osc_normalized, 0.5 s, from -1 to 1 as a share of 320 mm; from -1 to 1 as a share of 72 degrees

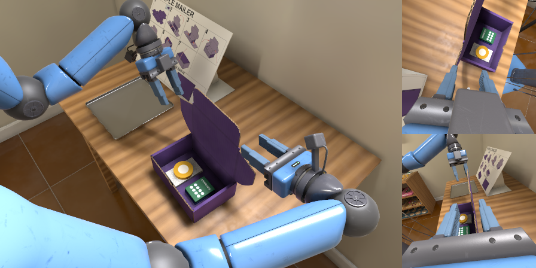R 533 -174 276, 7 96 -26, 100 -8 -1, 40. L 526 127 216, 3 -50 -86, -99 -14 4, 47. Base. Camera 203 -388 774, 41 49 -77, 76 -64 0

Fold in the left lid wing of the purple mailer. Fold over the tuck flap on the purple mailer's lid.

[0.000, 0.000, 0.000, 0.000, 0.000, 0.000, 0.14, 0.089, 0.034, 0.008, -0.063, -0.026, -0.152, 0.16, 0.000, 0.000, 0.000]
